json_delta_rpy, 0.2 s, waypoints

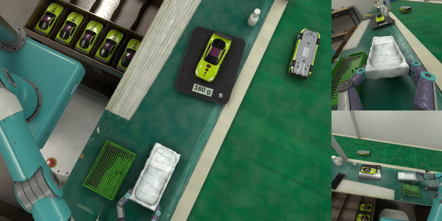R 529 -87 49, 2 91 -41, 98 -10 -16, 71, tips 0 -43 122, 10 42 124, -10 43 123. Camera 573 -16 1047, -10 18 -98, 90 44 -1

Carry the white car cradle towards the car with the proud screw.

{"arm": {"position": {"x": -2.2, "y": 5.3, "z": 15.7}, "rotation": {"roll": 3.1, "pitch": 9.1, "yaw": -2.2}, "grip": 0.53, "thumb": {"thumb_x": 0.0, "thumb_y": 35.2, "thumb_z": -7.8}, "index": {"index_x": 0.0, "index_y": -29.7, "index_z": -4.2}, "middle": {"middle_x": 0.0, "middle_y": -30.1, "middle_z": -3.6}}}
